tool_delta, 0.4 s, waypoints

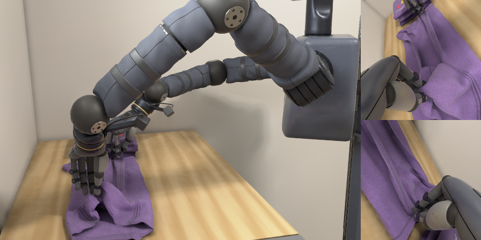R -193 388 1197, -23 97 9, -77 -12 -63, 0, tips 13 42 124, 22 50 126, 3 50 125, -13 47 121, -27 49 109. L -188 359 860, -1 100 2, 29 2 -96, 0, tips 12 -40 124, 22 -51 126, 4 -52 126, -13 -47 122, -28 -49 110. Base. Camera 1226, 0 23 97, 100 2 0

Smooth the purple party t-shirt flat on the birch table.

R500500500500500500501t506532483i497481491m502491495r500501500l500500500 L519500505501500501500t508466483i497520491m501511494r500499500l500500500 B500500500
